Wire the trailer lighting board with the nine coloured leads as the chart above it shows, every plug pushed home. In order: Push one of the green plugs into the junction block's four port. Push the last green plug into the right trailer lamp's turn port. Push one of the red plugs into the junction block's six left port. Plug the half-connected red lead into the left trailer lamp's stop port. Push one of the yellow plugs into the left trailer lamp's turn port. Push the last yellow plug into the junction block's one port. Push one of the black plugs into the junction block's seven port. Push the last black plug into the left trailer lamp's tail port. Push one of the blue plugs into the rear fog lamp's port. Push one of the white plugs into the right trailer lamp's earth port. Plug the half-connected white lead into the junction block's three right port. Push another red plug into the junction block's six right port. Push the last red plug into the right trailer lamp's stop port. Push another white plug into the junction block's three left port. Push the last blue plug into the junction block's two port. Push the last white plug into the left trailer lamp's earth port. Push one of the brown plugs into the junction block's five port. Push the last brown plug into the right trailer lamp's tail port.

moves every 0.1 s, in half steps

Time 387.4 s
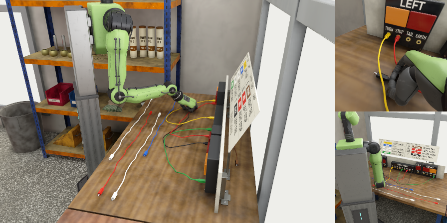C526 R533675613508591541598500481000t517540605i519554606m506545563r489543556e437629569

Ri502490495
hold
R499500492
R496498476498502498500
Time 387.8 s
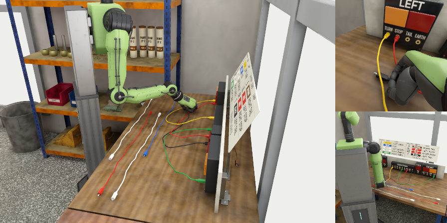C526 R533675612508591540598500481000t517539605i519554607m506545563r489543556e437629568

R494486468498502498500t502509495i502491495
R494468470498502498500t501506497i501494497r500501500
R494458478498502498500t501505498i501495498
R497460488
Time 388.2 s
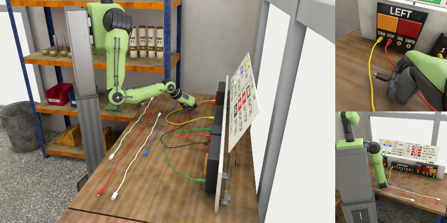C526 R532668606510592539598498479000t517539606i519554608m506545563r489544556e435628562

R498472494500500498500
R500486498
hold
hold
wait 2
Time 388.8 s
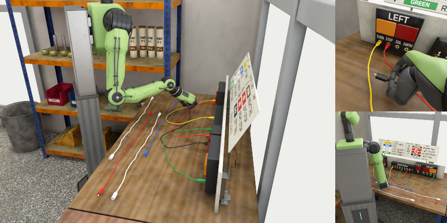C526 R532665605511592538598497479000t518539606i520554608m506545563r489544556e435628561

R500492500506508504500
R502484500513518509500
R506476502519528515500
R508472501523534516500
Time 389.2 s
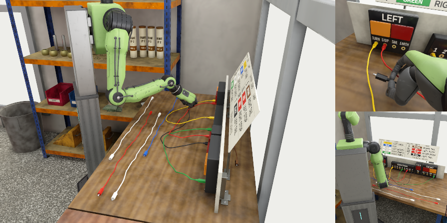C526 R532662606510589545595505468000t517539606i520554608m506545563r489544556e436628561

R512472501526540520500
R516474503528544520500
R518480503526546522500
R520486503524546522500
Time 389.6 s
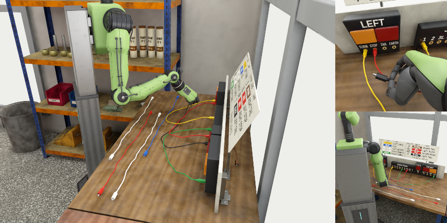C526 R535657607514581557578527444000t517539606i520554608m506545563r489544556e442629563

R524492502524546522500
R526498504522548522500t501506497i500494497
R526502502520548523500i500495497
R528506502518548523500
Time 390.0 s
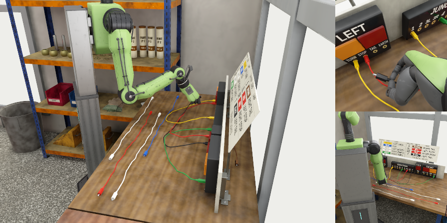C526 R541656608523574564549548427000t517539606i519554608m506545563r489544556e451629568

R528510502516550523500
R528514502516550523500
R528518500512550523500
R528520498510550523500
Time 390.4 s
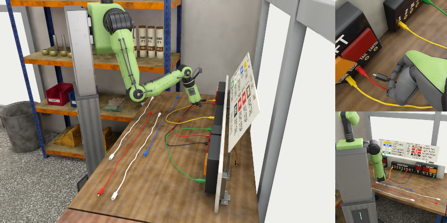C526 R547659608533571561511562422000t517539606i519554608m506545563r489544556e461628573

R526522498508548524500
R520522499504544522500
R516518499501534518500
R510514499501524512500
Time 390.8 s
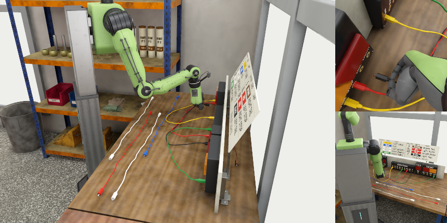C526 R552663607540575552477564426000t517539606i519554608m506545563r489544556e470626578

R504508498500512506500
R502502498500504502500
hold
hold
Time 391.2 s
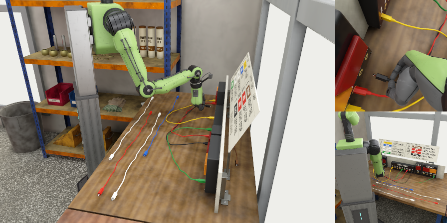C526 R553664607541576550471563428000t517539606i519554608m506545563r489544556e472625579

R510500497501498492500
R522500496503496484500
R524500494503496482500
R522500494501496486500
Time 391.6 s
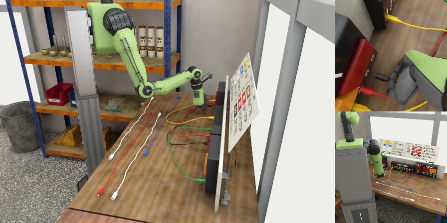C526 R556664607546572552478566428000t517539606i519554608m506545563r489544556e471625577

R518500497501498490500
R516498497500500496500
R514498497
R514498497498500500500
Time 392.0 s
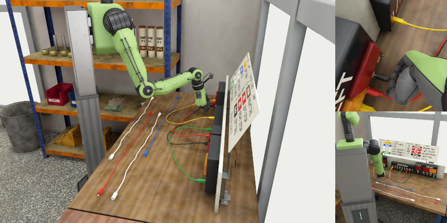C526 R560664606549570552482567428000t517539606i519554608m506545563r489544556e472625577

R508500497
Rt501507497i501494497
Rt502508496i502492496
Rt502509495i502491495
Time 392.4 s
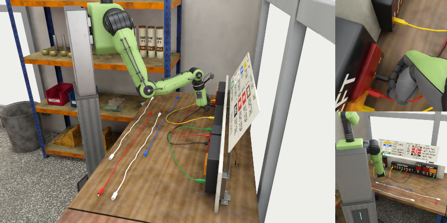C526 R560664605549570552482567428000t517539606i519554608m506545563r489544556e472625576

Rt502511494i502490494
Rt502512493i501488492
R506498502
R508498499t503512493
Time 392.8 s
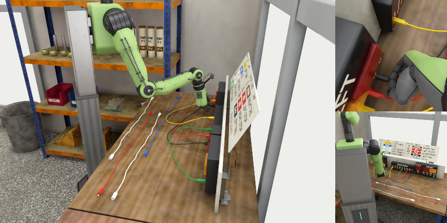C526 R561664605549570552482566428000t516540606i519554608m506545563r489544556e473625576

R514496499
R520496497500500498500
R522496496
R522496496500500498500
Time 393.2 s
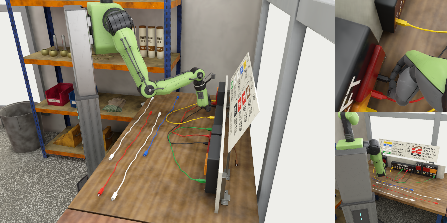C526 R562664605549570551482566427000t515540606i519555608m506545563r489544556e474624576

R526496496
R524496496500500498500
hold
R520496499
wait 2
R512500501
